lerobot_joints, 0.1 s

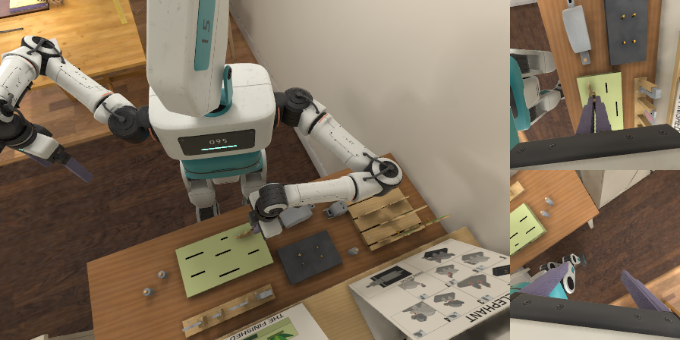R joints 70 137 -36 131 -51 108 -144, 130 -440 320, 0 0 -100, -48 -88 0, 128. L joints 89 37 -83 126 -88 88 11, 340 83 155, 2 -13 -99, 98 22 -1, 4. Torso joints 382. Base. Camera 543 21 1008, -44 9 -90, 16 99 3
{"right_j1.pos": 70.2, "right_j2.pos": 137.5, "right_j3.pos": -36.3, "right_j4.pos": 131.4, "right_j5.pos": -51.1, "right_j6.pos": 107.6, "right_j7.pos": -144.1, "right_grip.pos": 100, "left_j1.pos": 88.8, "left_j2.pos": 37.4, "left_j3.pos": -83.5, "left_j4.pos": 126.2, "left_j5.pos": -88.5, "left_j6.pos": 87.9, "left_j7.pos": 11.4, "left_grip.pos": 3, "t1.pos": 382.1, "forward.pos": 0.0, "left.pos": 0.0, "turn_left.pos": 0.0}

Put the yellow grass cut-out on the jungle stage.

{"right_j1.pos": 70.3, "right_j2.pos": 137.5, "right_j3.pos": -36.4, "right_j4.pos": 131.4, "right_j5.pos": -51.1, "right_j6.pos": 107.6, "right_j7.pos": -144.2, "right_grip.pos": 100, "left_j1.pos": 88.6, "left_j2.pos": 27.7, "left_j3.pos": -83.7, "left_j4.pos": 123.3, "left_j5.pos": -90.4, "left_j6.pos": 86.8, "left_j7.pos": 18.2, "left_grip.pos": 0, "t1.pos": 382.1, "forward.pos": 0.0, "left.pos": 0.0, "turn_left.pos": 0.0}
